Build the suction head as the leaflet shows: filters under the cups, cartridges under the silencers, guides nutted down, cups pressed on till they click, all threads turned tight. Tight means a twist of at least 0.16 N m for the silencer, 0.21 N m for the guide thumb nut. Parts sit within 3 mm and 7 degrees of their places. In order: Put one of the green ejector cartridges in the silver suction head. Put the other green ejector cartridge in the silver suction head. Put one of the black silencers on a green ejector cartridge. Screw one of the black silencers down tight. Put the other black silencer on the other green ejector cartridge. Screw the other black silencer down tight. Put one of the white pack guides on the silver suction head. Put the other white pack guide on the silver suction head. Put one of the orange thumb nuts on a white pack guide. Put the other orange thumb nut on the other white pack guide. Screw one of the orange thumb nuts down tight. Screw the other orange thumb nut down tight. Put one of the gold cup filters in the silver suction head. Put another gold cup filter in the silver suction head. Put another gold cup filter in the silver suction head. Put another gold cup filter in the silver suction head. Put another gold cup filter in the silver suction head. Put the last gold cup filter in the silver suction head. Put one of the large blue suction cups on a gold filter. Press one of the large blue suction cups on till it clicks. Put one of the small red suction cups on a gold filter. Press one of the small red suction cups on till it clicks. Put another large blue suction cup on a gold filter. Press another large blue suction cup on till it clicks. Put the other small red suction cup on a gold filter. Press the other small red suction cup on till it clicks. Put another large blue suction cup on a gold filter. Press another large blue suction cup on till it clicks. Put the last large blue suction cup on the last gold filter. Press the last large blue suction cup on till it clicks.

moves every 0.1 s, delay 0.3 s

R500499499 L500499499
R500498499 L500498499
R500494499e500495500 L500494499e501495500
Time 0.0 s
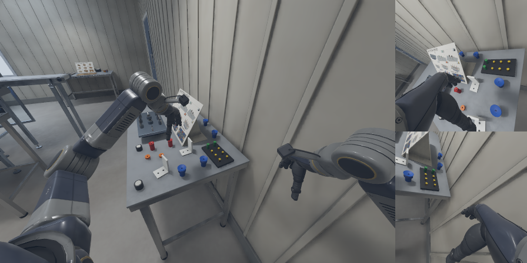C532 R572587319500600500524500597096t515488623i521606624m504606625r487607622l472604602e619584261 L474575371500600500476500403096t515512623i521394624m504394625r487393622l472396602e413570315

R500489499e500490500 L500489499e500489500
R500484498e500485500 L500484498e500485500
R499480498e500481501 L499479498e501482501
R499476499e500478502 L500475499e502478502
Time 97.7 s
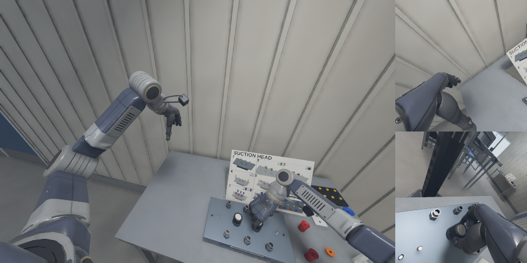C532 R567661319500600500404500471018t515524624i515570625m507543566r490540559l479540554e615600255 L474574371500600500476500403096t515512623i521394624m504394625r487393622l472396602e412569315

R501500498500550499500m500501499r499501499l500501499
R500500498500546499500
R500500498500543499500
R500500498500542499500m500501499r500501499l500500499
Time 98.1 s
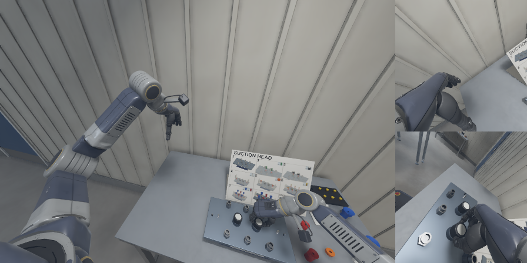C532 R567661319499600499413500550018t515525624i516571625m507543564r490541557l479541552e618605235 L474574371500600500476500403096t515512623i521394624m504394625r487393622l472396602e412569315

R500500498500544499500
R500500499500547499500e459544489
R500500499500550499500
R500499499500552499500
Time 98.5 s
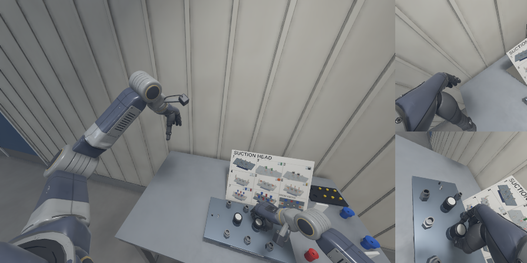C532 R567661319499600499455500589018t515524624i516571625m507544563r490542557l478542551e615610226 L474574371500600500476500403096t515512623i521394624m504394625r487393622l472396602e412569315

R500499500499551499500e449532521
R501500499499549499500e462520531
R501500498499548499500e477508539
R501499498499547498500
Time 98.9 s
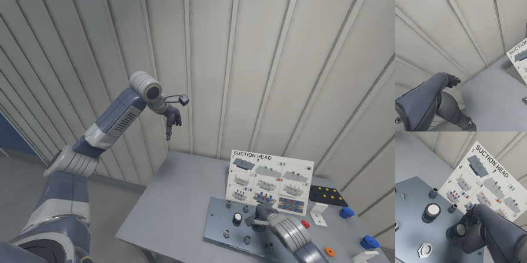C532 R567661319498600500537500593019t515524624i516570625m507545563r490543556l478542551e589632227 L474574371500600500476500403096t515512623i521394624m504394625r487393622l472396602e413569316

R500499498499540498500
R500499498499522499500
hold
R500499498500501500500
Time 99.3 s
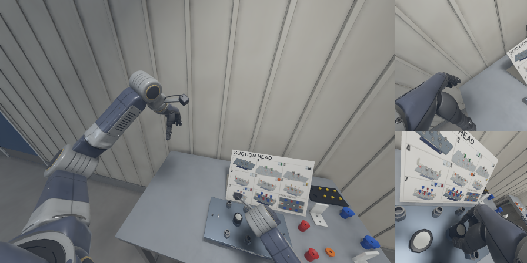C532 R567661319499600500589500546019t515524625i516570625m507545563r490543556l478542551e580634243 L474574371500600500476500403096t515512623i521394624m504394625r487393622l472396602e413569315

hold
hold
R500499499500498500500t502514497i501488497
R501500498500495500500t500503499i500497499e505499498
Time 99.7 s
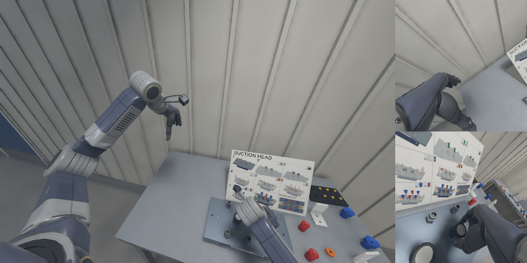C532 R567661319500600500594500535019t515524625i516570625m507545563r490543556l478542551e580633244 L474574371500600500476500403096t515512623i521394624m504394625r487393622l472396602e413569315

R501500498500488500500t500499500i500501500e506500490
R501501498500475500500t499498500i500502500
R500501498500463500500t499497500i501503500e497507462
R500499499500459500500t499495500i500504500m500500501r500500501l500500501
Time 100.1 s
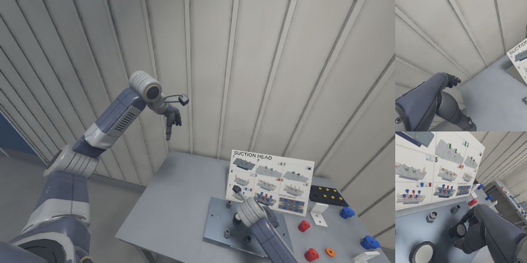C532 R567661319500600500592500540021t516523624i515571625m507545563r490543556l478542551e581633242 L474574371500600500476500403096t515512623i521394624m504394625r487393622l472396602e413569315

R500498499501458500500i500504500m500499505r500500503l500499504e514495468
R501499499501456500500t500498500i500501500m500499506r500499503l500499503e528487474
R501500499500451500500m500500506r500498506l501498505
R501501499500448501500m499500506l500500503
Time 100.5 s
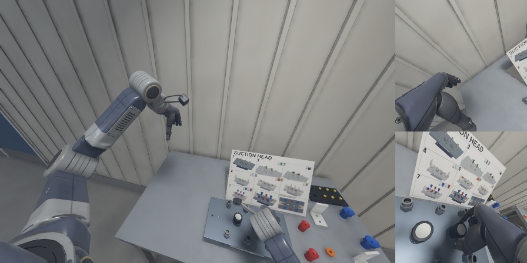C532 R567661319500600500557500582027t515518625i516575625m507545563r490542557l478542551e583634227 L474574371500600500476500403096t515512623i521394624m504394625r487393622l472396602e413569315

R501500498500449501500i499500500m499499505r500500504l500500503
R501499498500451501500r500500502l500500502
R501499499500454501500m500500502r500500502
R501498501500457501500l501500501e522473525
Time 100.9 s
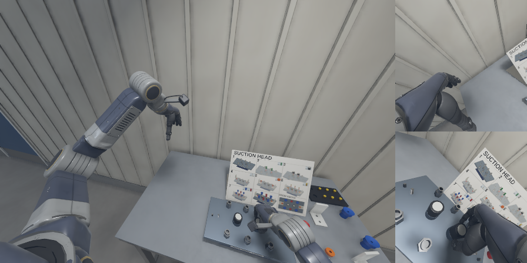C532 R567662319500600500486500599028t515517625i516575625m506544572r490540563l478540557e605621223 L474574371500600500476500403096t515512623i521394624m504394625r487393622l472396602e413569315

R500497501500457501500r500500502l501500501
R499498500500454501500
R499499500501449500500l500499501e504481546
R499499500501446500500
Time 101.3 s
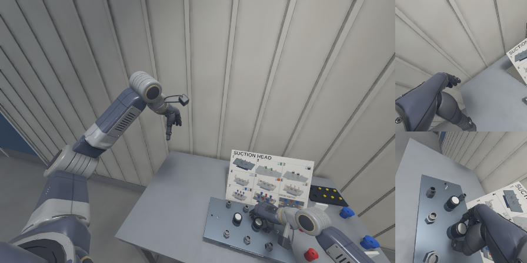C532 R567662319500600499426501567028t515517625i515576625m506543574r490541565l478540558e616608233 L474574371500600500476500403096t515512623i521394624m504394625r487393622l472396602e412569315

R500498500500446501500e491480556
R499499499500446501500
R499499499500446500500
R499499499500446499500e475482550
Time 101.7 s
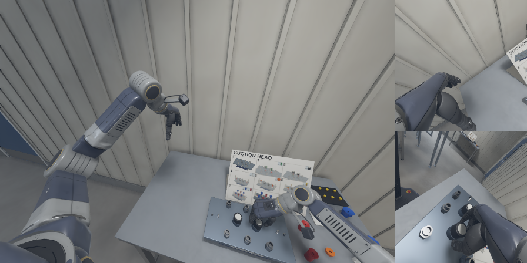C532 R567661319500600500400500496028t515517625i515576625m506544574r490541566l478539560e615600254 L474574371500600500476500403096t515512623i521394624m504394625r487393622l472396602e412569315

R500499499501446499500
R500499499500446500500e473483537
R500500498500446500500
R500500499500451499500
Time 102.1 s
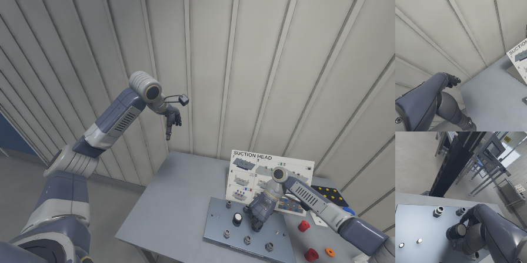C532 R567661319500600500435500424028t515517625i515576625m506544574r490541566l478539560e605592274 L474574371500600500476500403096t515512623i521394624m504394625r487393622l472396602e412569315

R500500499500471499500e488491513
hold
hold
hold
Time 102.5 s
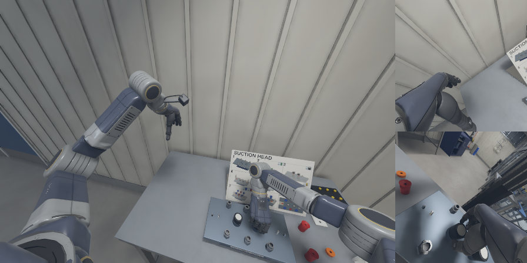C532 R567661319500600500505500400028t515517625i515576625m506544574r490541566l478539560e598587284 L474574371500600500476500403096t515512623i521394624m504394625r487393622l472396602e413569315

Rt499506500i500495500
R500499499500501500500t499505500i500494500
R500499499500502500500t500506499i501494499m500500499r500500499l501500499
R500500498500503500500t500503500i500497500m500500501l501500500
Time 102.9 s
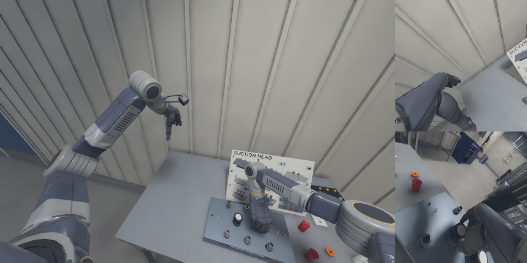C532 R567661319500600500507500400027t515517625i515576625m506544574r490541566l478539560e597587284 L474574371500600500476500403096t515512623i521394624m504394625r487393622l472396602e412569315

R500500498500509500500t500501500m500500501
R500499499500517500500t501509498i501491498m500500499r500500499l500500499
R501500499500532500500t502517496i502484496m500500497r500500497l500500497
R501500498501546500500t502520495i502481495m500500497e518511479
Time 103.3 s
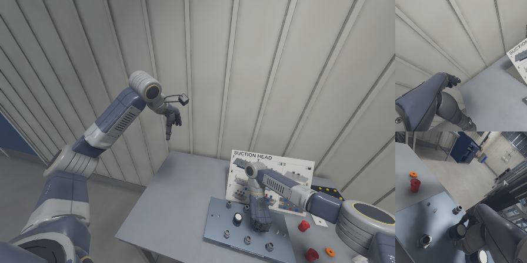C532 R567661319500600500505500400021t515522624i515571625m506543574r490540566l479539559e598587284 L474574371500600500476500403096t515512623i521394624m504394625r487393622l472396602e413569315

R501499498501552500500t503519495m500500497r500500497l501501497
R501499498500553501500t503520495i502481495m500500497r500500497e524515466
R500499498500553501500m500500497l501501498
R500499498500553500500t504519495m500500497r500500497l500500498e522516454
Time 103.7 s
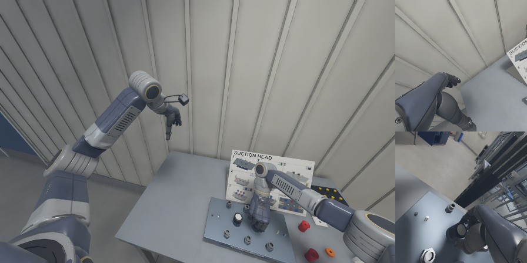C532 R567662319501600500450500413018t514524624i515570625m506543572r490540563l479539557e606593274 L474575371500600500476500403096t515512623i521394624m504394625r487393622l472396602e413569315

R500500499500553500500
R501500499501553500500m500500497r500501497l500500498e514516448
R501499498501553500500
R501499498500552500500m500500497l500501498
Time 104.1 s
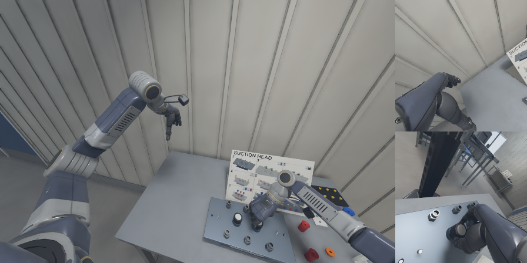C532 R567661319500600499403500476018t514524624i515570625m506544568r490540560l479540554e615600254 L474574371500600500476500403096t515512623i521394624m504394625r487393622l472396602e412569315

R500500498500548500500m500501498r499501498e502507462
R500500498501544499500
R500500498500541499500
R500500498500540500500e484524480
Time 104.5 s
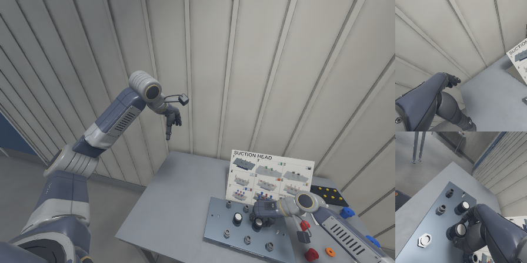C532 R567661319500600499415500553018t515524624i515570625m506544564r490541557l479541552e618605234 L474574371500600500476500403096t515512623i521394624m504394625r487393622l472396602e413569315

R500500498500542499500
R500499498500546499500
R500499499500549499500
R500499499500552499500
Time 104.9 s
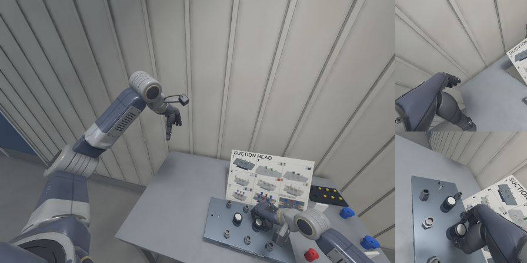C532 R567661319499600499463500593018t515524624i515570625m506544564r490542556l478541551e611615224 L474574371500600500476500403096t515512623i521394624m504394625r487393622l472396602e413569315

R500499499500551498500
R500499499500548498500e457521527
R500499498499546499500e476508536
R500499498499545499500
